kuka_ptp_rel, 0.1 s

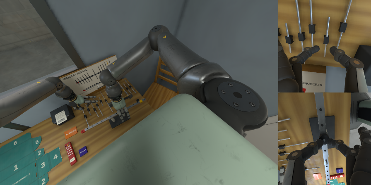R joints 89 26 -112 116 -69 -7 5, 391 -91 136, -6 2 -100, -99 12 7, 8, tips 0 -12 142, 23 80 144, 0 14 145, -23 79 144. L joints 81 16 -111 62 -63 5 49, 614 126 73, 0 -6 -100, -1 100 -6, 23, tips 0 21 145, 23 -100 132, 0 -19 146, -23 -102 129. Torso joints 828. Base. Camera 111 -41 761, 43 -32 -84, -59 -81 0

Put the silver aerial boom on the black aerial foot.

R: PTP_REL {A1 -0.54, A2 0.33, A3 0.68, A4 -0.08, A5 -0.41, A6 -0.18, A7 5.11}
R: GRIP(0.0)
R: SET_thumb({thumb_x 0.0, thumb_y -1.0, thumb_z 0.5})
R: SET_index({index_x 0.0, index_y -1.2, index_z 0.6})
R: SET_middle({middle_x 0.0, middle_y 1.0, middle_z 0.5})
L: GRIP(22.8)
